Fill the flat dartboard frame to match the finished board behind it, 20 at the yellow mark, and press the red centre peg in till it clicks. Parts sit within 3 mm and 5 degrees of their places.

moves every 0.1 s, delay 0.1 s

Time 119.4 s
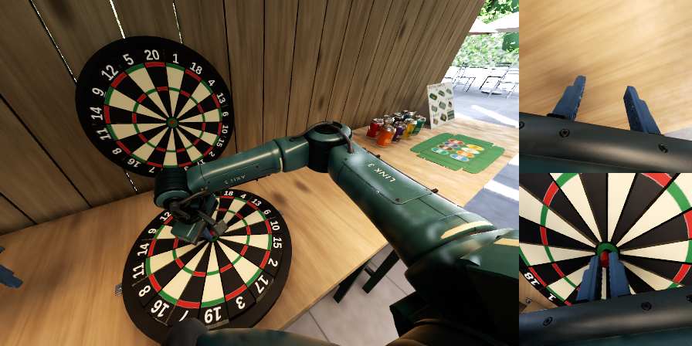C536 R464605322509597525468526409011e531540328 L381591279500600500491500400052e366537205

R500501498496499506500
R501501500493499510500
R501501501489500504500
R499501502487500496500
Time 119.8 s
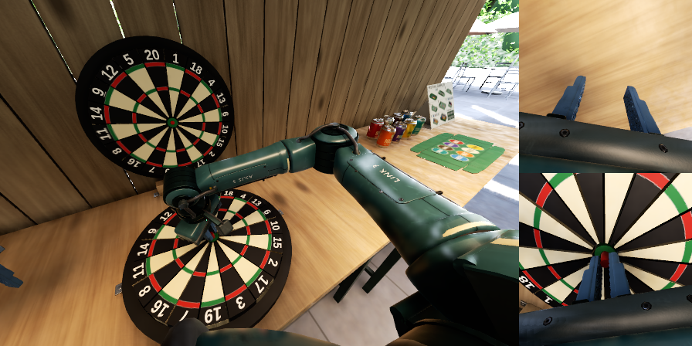C536 R464605321501598519467518407011e536542329 L381591279500600500491500400052e366537205

R499502502488500498500
R501503502489500504500
R502503501
R500503501498500502500
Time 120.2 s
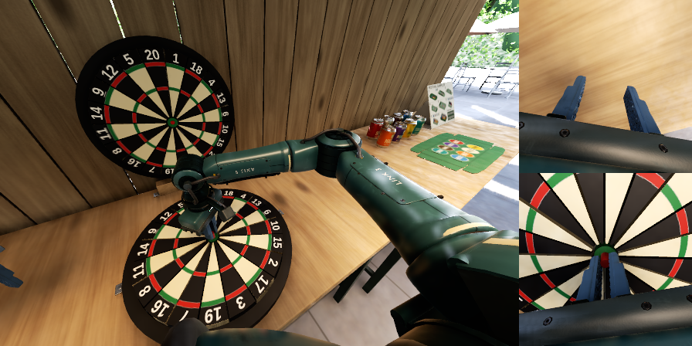C536 R464606322501600501467501406011e538545330 L381591279500600500491500400052e366537205

R499502500
R500501500
hold
hold
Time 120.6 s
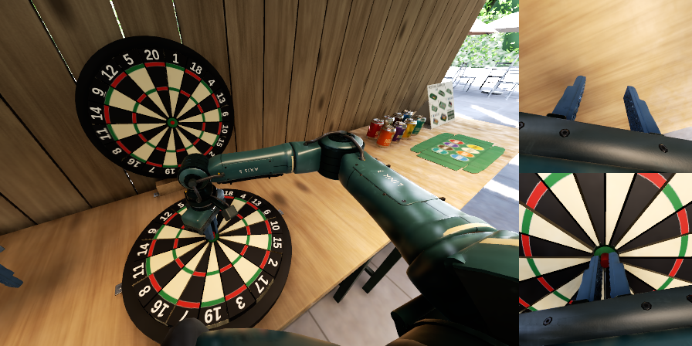C536 R464607322499600499467499406011e539546330 L381591279500600500491500400052e366537205

R500503500
R500506500500500500513
R500505500
hold
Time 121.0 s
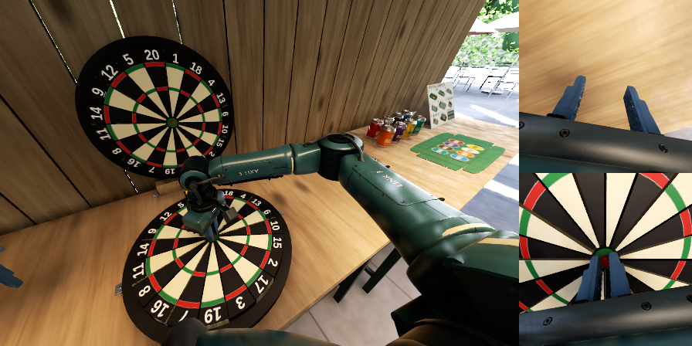C536 R464608322499600499467499406017e539547330 L381591279500600500491500400052e366537205

hold
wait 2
R500496500
R500492500500500500476
R500494500
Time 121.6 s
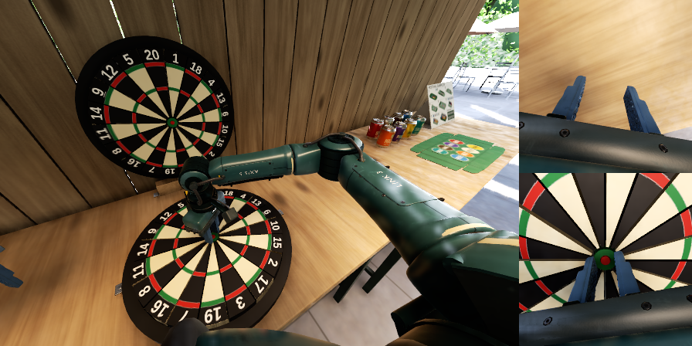C536 R464608322499600499467499406024e539546330 L381591279500600500491500400052e366537205

hold
hold
hold
hold
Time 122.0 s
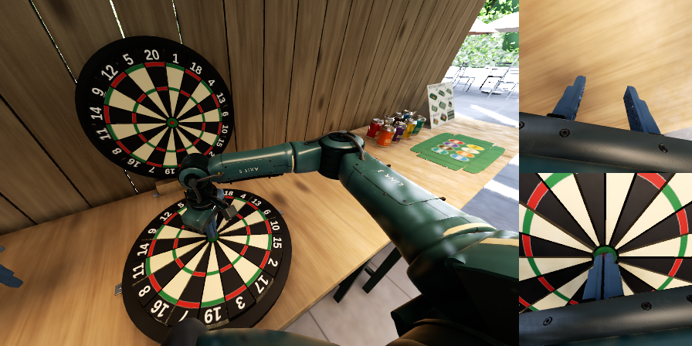C536 R464606322499600499467499406000e539546330 L381591279500600500491500400052e366537205

hold
R500503500
R500505500
R500506500
R500505500
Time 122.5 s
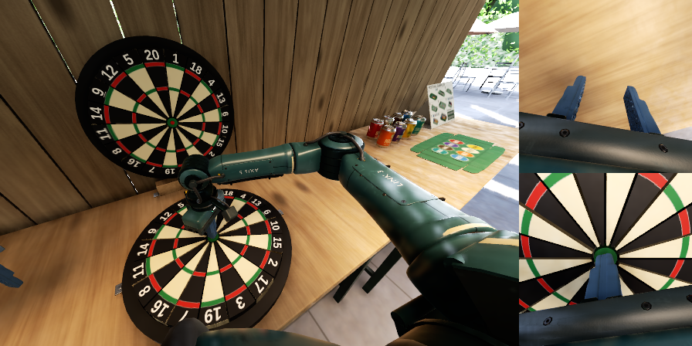C536 R464607322499600499467499406000e539546330 L381591279500600500491500400052e366537205

R500503500
hold
hold
R500507500
R500510500
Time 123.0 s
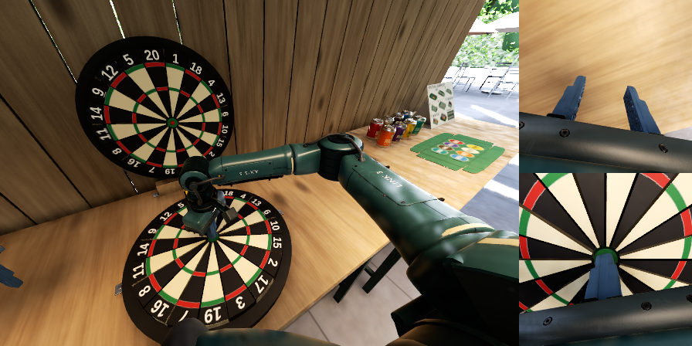C535 R464608323499600499467499406000e539547330 L381591279500600500491500400052e366537205

R500514500
R500516500
R500518500499499499500
R500519500
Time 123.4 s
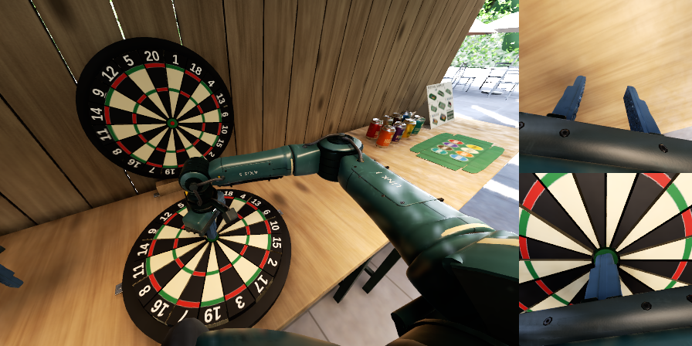C535 R464609323499600500467499406000e539547330 L381591279500600500491500400052e365537206

hold
hold
R500504500
R500490499499500500540
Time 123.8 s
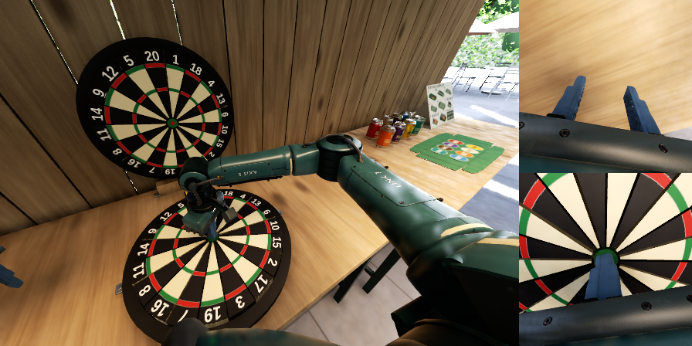C535 R464609323500600499468499405000e538547330 L381591279500600500491500400052e365537206

R502480495500500501540
R506473488501499501540
R511464479500496500540
R515453473500495499540
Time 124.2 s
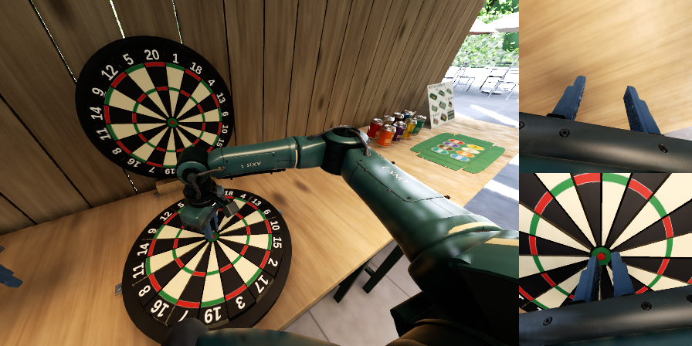C535 R466599319499600499469499405021e540543330 L381591279500600500491500400052e365537205

R518445468500495499540
R519444467500495500535
R517450471499495499500
R514459476499495499500
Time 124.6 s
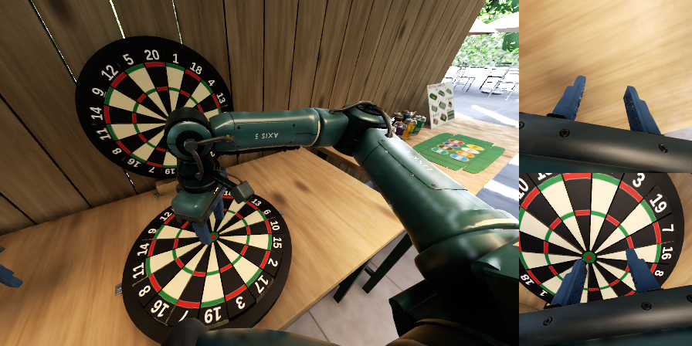C536 R474576306500600500477500403057e545532330 L381591279500600500491500400052e366537205

R509472483
R505483490500498499500
R502492495
hold
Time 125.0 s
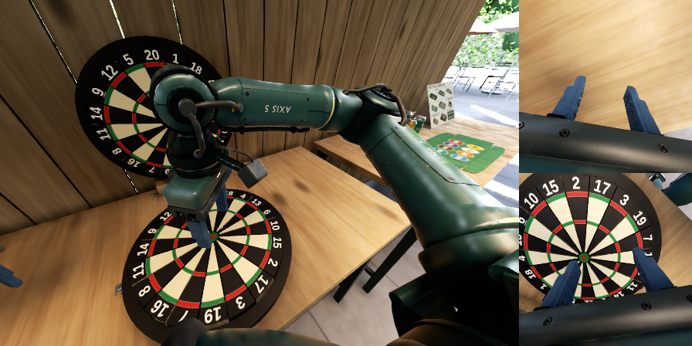C536 R478565299501600500482501402070e545525329 L381591279500600500491500400052e366537205

hold
hold
hold
hold
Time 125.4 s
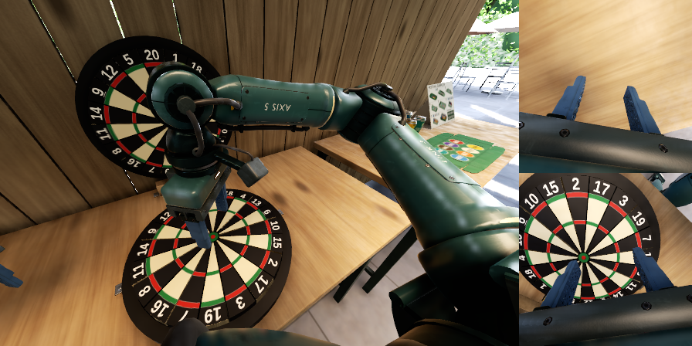C536 R478565299501600500482500402070e545524328 L381591279500600500491500400052e366537205

hold
hold
hold
hold
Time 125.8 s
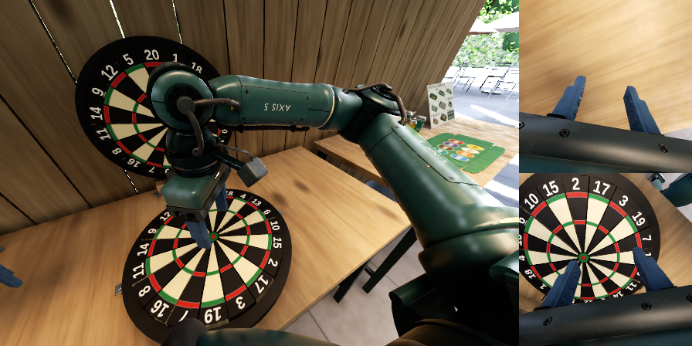C536 R478565299501600500482500402070e545524328 L381591279500600500491500400052e366537205

done
